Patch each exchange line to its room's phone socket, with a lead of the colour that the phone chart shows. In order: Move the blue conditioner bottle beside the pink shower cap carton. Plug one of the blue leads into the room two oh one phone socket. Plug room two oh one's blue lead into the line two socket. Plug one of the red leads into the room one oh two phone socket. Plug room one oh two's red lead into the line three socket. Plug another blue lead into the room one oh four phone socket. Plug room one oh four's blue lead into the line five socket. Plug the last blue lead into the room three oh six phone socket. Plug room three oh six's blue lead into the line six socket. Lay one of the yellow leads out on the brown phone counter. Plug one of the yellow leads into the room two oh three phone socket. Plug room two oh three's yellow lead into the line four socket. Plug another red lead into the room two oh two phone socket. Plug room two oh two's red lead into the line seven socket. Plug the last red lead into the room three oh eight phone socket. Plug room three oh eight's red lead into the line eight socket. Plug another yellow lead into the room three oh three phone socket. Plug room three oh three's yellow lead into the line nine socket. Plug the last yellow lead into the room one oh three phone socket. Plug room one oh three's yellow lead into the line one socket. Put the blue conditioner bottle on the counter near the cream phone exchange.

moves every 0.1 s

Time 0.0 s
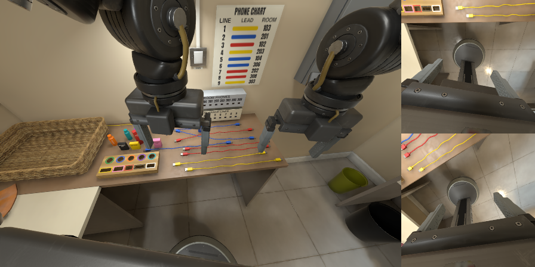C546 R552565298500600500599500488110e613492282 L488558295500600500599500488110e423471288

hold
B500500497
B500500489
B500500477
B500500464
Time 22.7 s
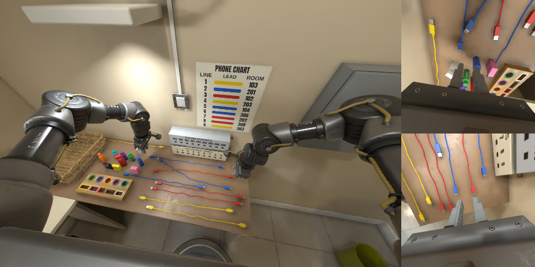C546 R541656336486597522515480597023e603553313 L416665373480598503483500401022e401560329

R477527546506500504500 L506528515e526527507
R487533545504500503500 L503527514500500501500
R498539542 L503524512
R505539538 L503518511
R507531529501500500500 L502512507
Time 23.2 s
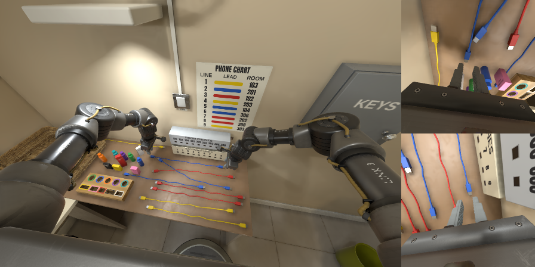C546 R537673356483595526516477596023e594568315 L418677379478598503483499401022e414571331

R505521519 L500508504
R502510509 L499503501
hold
R501500501
hold
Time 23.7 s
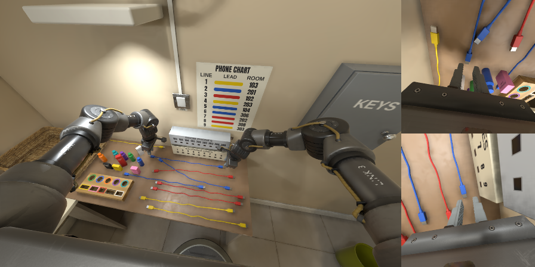C546 R538677360483595527516476596023e592573315 L418678380478598503483500401022e416574332

R501500500
R500502500500500498500 L500503501500500500497
R500506500499501496500 L500508500
R500514500498502492500e475505505 L501517500501500501500
R501521500497504487500e458510507 L501525501
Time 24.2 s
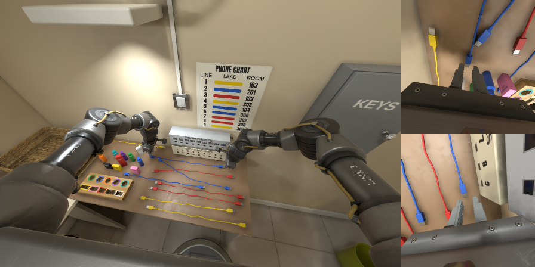C546 R539680360491596525516476596023e588574316 L418683380478597504483500401019e417576331

R500525501498504486500 L500527501
R500525501499503490500 L500523501
R501521500499501495500e483521496 L500515500
R501516499e493519495 L501510499
R501509499500500499500e498512496 L501505499
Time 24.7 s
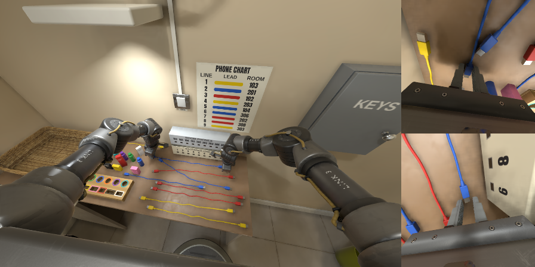C546 R539691360503597523516477596023e574583316 L419692380477597504483500401019e424585330

hold
hold
hold
R500500500500500500478 L500500500500500500481
R501500500
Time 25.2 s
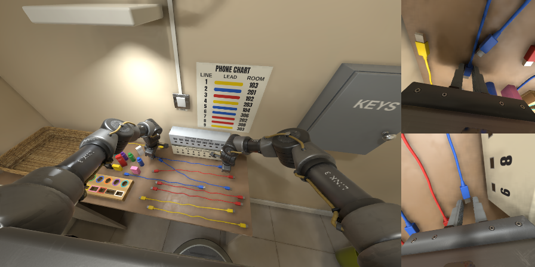C546 R539691360504597523516476596023e574584316 L419692380477597504483500401019e425586329

hold
hold
hold
hold
hold
hold
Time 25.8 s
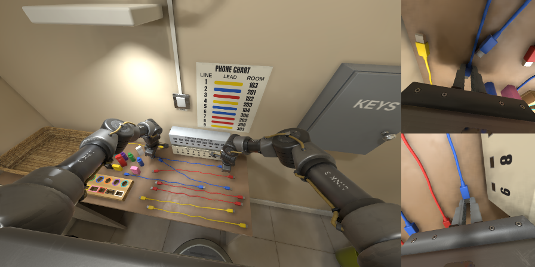C546 R539691360504597523516476596011e574584316 L419692380477597504483500401014e425586329

R499492496 L499493496
R498484491 L498484492
R498471483 L498470484500501500500
R498463476 L500461477500502500500
R500461474499500500500 L507458475500508500500
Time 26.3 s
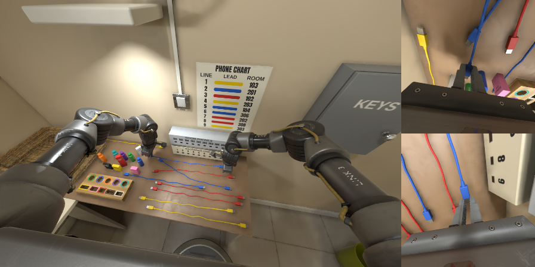C546 R538679353504597524516476596011e580577317 L418680373477597505481501402014e412575330

R502466474497500501500e516475503 L517463477499513500500
R505475477496500501500 L525474483499517500500
R507481481 L528483489499519500500e503482504
R507486483497501500500 L530489492499520500500
R506487485497501500500 L530489492500520500500
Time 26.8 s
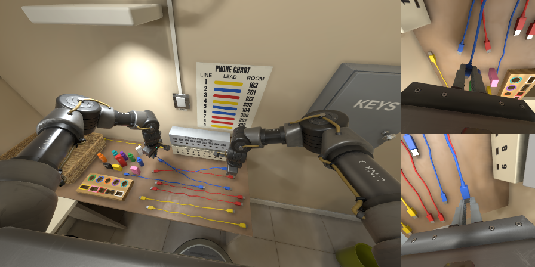C546 R541668342503598519516481597011e588567317 L431669366480597511452500412014e406563330

R505489485496500500500 L529489491500520500500
R505490486 L529489491500520499500
R506491487497500501500 L529489491499520499500
R506491487497500501500 L530489492500520500500
R506490487497500501500 L530489492500520500500
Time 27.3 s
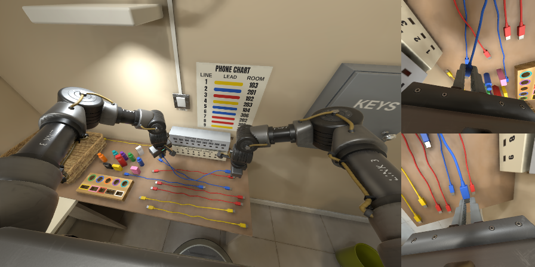C546 R543664336502599514516486598011e593564317 L446664362485597517425500434014e411559332

R506490486497500500500 L531489491500520500500e514489504
R506490486497500500500 L530488491500520500500e515489504
R506491486 L529489491500520500500e515489504
R506492486498500501500 L529491491500519500500e514492504
R506489488497500501500 L530488492500519500500e515490504
